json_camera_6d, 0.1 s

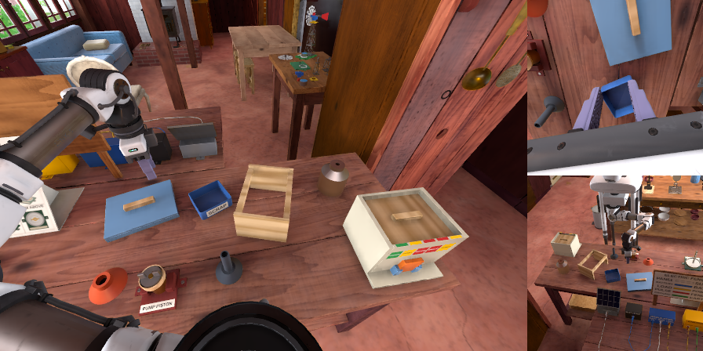R -309 -16 572, 1 71 70, -40 -64 65, 37. Base. Camera 599, 0 -71 -70
{"arm": {"position": [-0.309, -0.016, 0.572], "rotation": [-0.915, 0.289, -0.283, -0.404, -0.641, 0.653], "gripper": 0.037}, "base": [0.000, 0.000, 0.000]}

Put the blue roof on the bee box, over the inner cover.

{"arm": {"position": [-0.364, -0.017, 0.584], "rotation": [-0.906, 0.296, -0.302, -0.423, -0.638, 0.644], "gripper": 0.037}, "base": [0.000, 0.000, 0.000]}
